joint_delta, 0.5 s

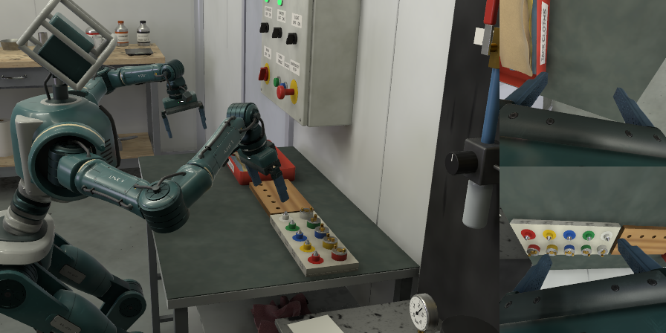R joints 82 56 -59 103 81 -95 26, 516 -272 157, 36 11 -93, -30 95 0, 110. L joints 118 76 -100 119 -84 93 -46, 402 334 142, 21 0 -98, -98 0 -21, 110. Torso joints 246. Base. Camera 138 -1499 679, 24 91 -34, 97 -25 1

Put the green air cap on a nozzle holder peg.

R506530505586520424672500 B500500500
